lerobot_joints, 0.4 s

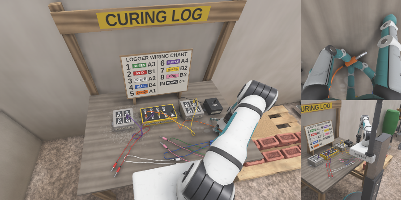R joints 50 69 83 -1 28 -166, 429 -434 1, 0 -1 -100, -46 89 0, 12, tips 0 -14 132, 105 -34 136, 7 11 131, -8 12 132, -106 -35 135. Torso joints 884. Base. Camera 18 170 976, 63 -11 -76, -18 -98 0
{"j1.pos": 49.6, "j2.pos": 68.8, "j3.pos": 83.2, "j4.pos": -0.6, "j5.pos": 27.7, "j6.pos": -166.5, "grip.pos": 7, "thumb_x.pos": 0.0, "thumb_y.pos": -13.9, "thumb_z.pos": 131.6, "index_x.pos": 105.3, "index_y.pos": -34.2, "index_z.pos": 135.9, "middle_x.pos": 7.3, "middle_y.pos": 11.1, "middle_z.pos": 131.3, "ring_x.pos": -7.9, "ring_y.pos": 11.7, "ring_z.pos": 131.9, "little_x.pos": -106.0, "little_y.pos": -34.6, "little_z.pos": 135.2, "t1.pos": 883.7, "forward.pos": 0.0, "left.pos": 0.0, "turn_left.pos": 0.0}

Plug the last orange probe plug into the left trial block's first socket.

{"j1.pos": 49.5, "j2.pos": 59.1, "j3.pos": 89.8, "j4.pos": 0.1, "j5.pos": 31.2, "j6.pos": -161.6, "grip.pos": 0, "thumb_x.pos": 0.0, "thumb_y.pos": -9.0, "thumb_z.pos": 127.7, "index_x.pos": 100.0, "index_y.pos": -32.5, "index_z.pos": 140.2, "middle_x.pos": 5.6, "middle_y.pos": 7.8, "middle_z.pos": 128.8, "ring_x.pos": -5.3, "ring_y.pos": 7.5, "ring_z.pos": 128.6, "little_x.pos": -98.5, "little_y.pos": -32.1, "little_z.pos": 140.4, "t1.pos": 883.7, "forward.pos": 0.0, "left.pos": -0.1, "turn_left.pos": 0.0}
